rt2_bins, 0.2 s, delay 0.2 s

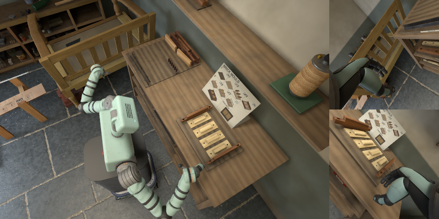R 474 -273 145, 0 0 -100, 94 34 0, 32, tips 13 17 104, 18 62 105, 3 62 105. L -12 658 125, 0 0 -100, 0 -100 0, 36, tips 12 -15 105, 18 -63 105, 3 -64 105. Base. Camera 207 -486 1388, 13 48 -87, 97 -26 0

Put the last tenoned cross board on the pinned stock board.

0 128 128 128 128 128 128 153 128 128 128 128 128 128 128 128 128 128 128 128 128 128 128 142 128 128 128 128 128 128 128 128 128 100 161 111
